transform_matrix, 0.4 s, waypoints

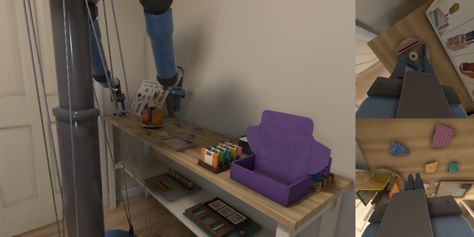R 563 49 972, 0 0 -100, -10 -99 0, 7. L 574 595 904, 36 21 -91, 50 -87 0, 42. Base. Camera -573 -799 1253, 78 58 -23, 60 -80 2
right matrix: 0.995 -0.102 0.001 0.563 -0.102 -0.995 0.000 0.049 0.001 0.000 -1.000 0.972; gripper: 0.007
left matrix: 0.787 0.499 0.363 0.574 0.453 -0.867 0.208 0.595 0.418 0.000 -0.908 0.904; gripper: 0.042
base: 0.000 0.000 0.000

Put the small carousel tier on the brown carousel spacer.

right matrix: 0.995 -0.102 0.001 0.563 -0.102 -0.995 0.000 0.049 0.001 0.000 -1.000 0.973; gripper: 0.009
left matrix: 0.773 0.514 0.372 0.585 0.462 -0.858 0.226 0.605 0.435 -0.003 -0.900 0.902; gripper: 0.043
